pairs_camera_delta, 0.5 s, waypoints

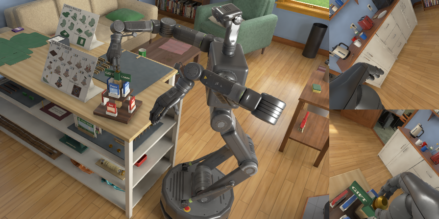R -271 -247 1737, -5 79 61, -9 60 -79, 23, tips 14 27 125, 24 64 126, 6 65 125, -10 43 56, -22 42 51. L 0 25 1240, -7 79 61, 89 -22 39, 96, tips 15 12 123, 21 -106 124, 4 -106 125, -13 -107 122, -28 -104 102. Base. Camera 1183, 7 -79 -60

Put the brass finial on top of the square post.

R: position x=+0 y=+1 z=+2 rotation rx=-1.8 ry=+22.9 rz=+18.6 grip=-15 thumb thumb_x=+3 thumb_y=+14 thumb_z=-3 index index_x=-2 index_y=-10 index_z=-3 middle middle_x=+0 middle_y=-5 middle_z=-2 ring ring_x=+0 ring_y=+0 ring_z=+0 little little_x=+0 little_y=+0 little_z=+0 | L: position x=+1 y=+0 z=+0 | base forward=+0 left=+0 turn_left=+0.0
